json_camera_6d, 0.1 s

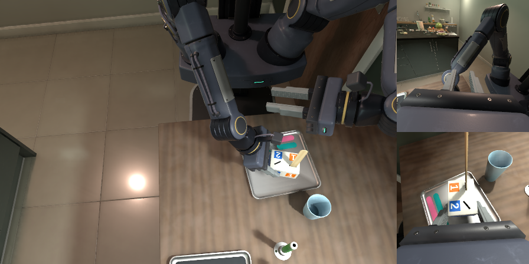R 220 87 838, 66 45 60, -20 88 -43, 60. L 161 -68 616, -88 -17 44, 36 -83 42, 31. Camera 857, -5 -46 -89
{"right": {"position": [0.220, 0.087, 0.838], "rotation": [0.722, -0.168, -0.671, -0.198, 0.879, -0.433], "gripper": 0.060}, "left": {"position": [0.161, -0.068, 0.616], "rotation": [-0.295, -0.529, -0.796, 0.364, -0.832, 0.418], "gripper": 0.031}}

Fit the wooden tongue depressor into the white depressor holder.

{"right": {"position": [0.221, 0.097, 0.859], "rotation": [0.716, -0.176, -0.675, -0.198, 0.877, -0.438], "gripper": 0.042}, "left": {"position": [0.160, -0.068, 0.616], "rotation": [-0.295, -0.529, -0.796, 0.365, -0.832, 0.418], "gripper": 0.031}}
